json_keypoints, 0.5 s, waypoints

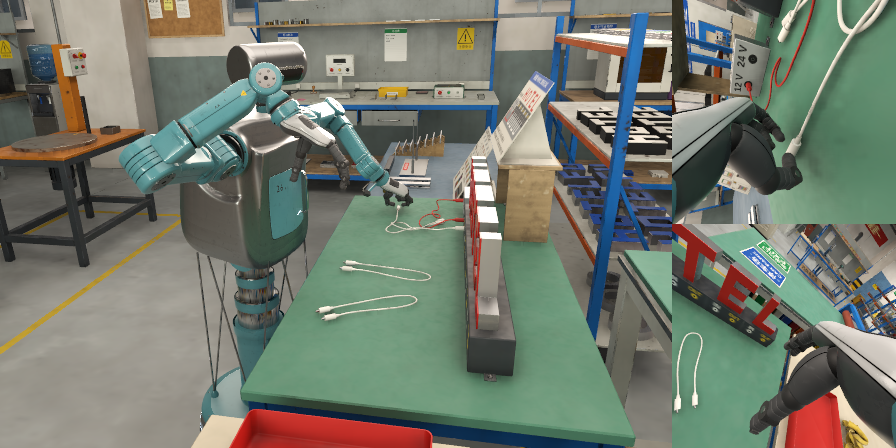R 416 -355 371, 0 0 -100, 100 0 0, 96, tips 15 -12 123, 21 106 124, 4 106 125. L 316 540 15, -12 50 -86, -97 -23 0, 11, tips 17 -28 106, 17 -66 108, 7 -44 74. Base. Camera 891 -1338 675, -38 86 -35, 92 40 -3
{"right": {"points": [416.0, -354.6, 490.8, 358.0, -354.7, 370.8, 474.0, -354.6, 370.8], "thumb": [15.0, -12.0, 123.1], "index": [21.2, 105.6, 124.3], "middle": [4.0, 106.3, 125.3]}, "left": {"points": [330.0, 480.4, 118.2, 300.7, 536.7, 15.2, 331.0, 543.8, 15.2], "thumb": [17.2, -28.5, 106.4], "index": [17.4, -65.5, 108.0], "middle": [6.6, -43.7, 74.1]}, "base": [0.0, 0.0, 0.000]}

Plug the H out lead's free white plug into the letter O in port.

{"right": {"points": [415.9, -354.5, 490.8, 357.9, -354.7, 370.8, 473.9, -354.6, 370.8]}, "left": {"points": [329.7, 480.2, 97.5, 300.4, 536.5, -5.5, 330.8, 543.6, -5.6], "thumb": [17.7, -27.9, 106.7], "index": [17.4, -65.3, 108.0], "middle": [6.6, -44.0, 73.5]}}
